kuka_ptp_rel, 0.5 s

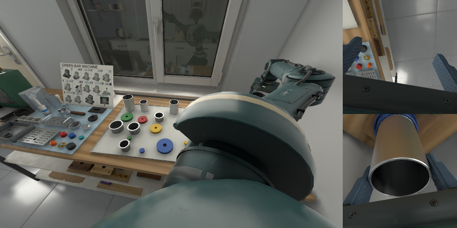R joints 83 122 -97 42 96 -70 24, -85 -853 142, -6 -25 -97, 97 -24 0, 76. L joints 121 13 -99 73 -60 97 -121, 480 31 352, 0 0 -100, 0 100 0, 110. Torso joints 319. Base. Head -60 40. Camera 72 -74 517, 38 -66 -64, -87 -50 0

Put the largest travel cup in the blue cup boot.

R: PTP_REL {A1 3.59, A2 -0.46, A3 -4.11, A4 -0.56, A5 -0.40, A6 2.07, A7 0.01}
R: GRIP(64.6)
